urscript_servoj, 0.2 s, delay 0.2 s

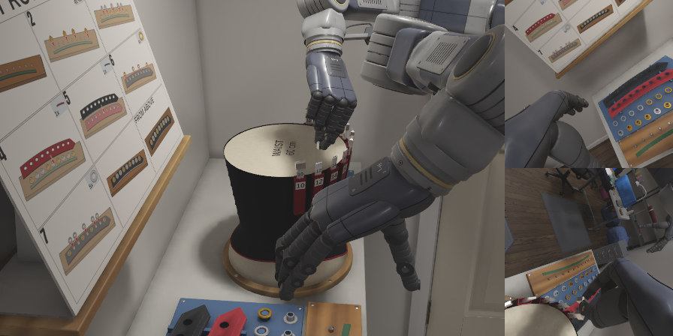R joints 34 91 -76 88 115 -74 -71, 470 -27 315, 29 11 -95, -47 88 -4, 0, tips 15 38 124, 16 55 125, 6 45 63, -10 43 56, -22 42 51. L joints -14 101 72 106 -68 -104 -86, 430 394 362, 0 0 -100, -100 0 0, 96, tips 15 12 123, 21 -106 124, 4 -106 125, -13 -107 122, -28 -104 102. Torso joints 622. Base. Camera 445 861 728, 14 -87 -46, -99 -14 -5
servoj([0.5882, 1.5796, -1.3334, 1.5365, 2.0010, -1.2926, -1.2377]) # right
rq_move(255) # right
set_thumb([0.015, 0.038, 0.124]) # right
set_index([0.016, 0.055, 0.125]) # right
set_middle([0.006, 0.045, 0.063]) # right
set_ring([-0.010, 0.043, 0.056]) # right
set_little([-0.022, 0.042, 0.051]) # right
servoj([-0.2496, 1.7620, 1.2580, 1.8577, -1.1830, -1.8198, -1.5060]) # left
rq_move(0) # left
set_thumb([0.015, 0.012, 0.123]) # left
set_index([0.021, -0.106, 0.124]) # left
set_middle([0.004, -0.106, 0.125]) # left
set_ring([-0.013, -0.107, 0.122]) # left
set_little([-0.028, -0.104, 0.102]) # left
set_torso([0.622])
set_base([0.000, 0.000, 0.0000])

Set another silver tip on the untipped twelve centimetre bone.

servoj([0.5911, 1.5454, -1.3489, 1.5420, 1.9781, -1.2768, -1.2607]) # right
set_thumb([0.016, 0.046, 0.121]) # right
set_index([0.018, 0.047, 0.122]) # right
servoj([-0.2477, 1.7620, 1.2593, 1.8573, -1.1826, -1.8202, -1.5070]) # left
set_base([0.000, 0.000, -0.0001])
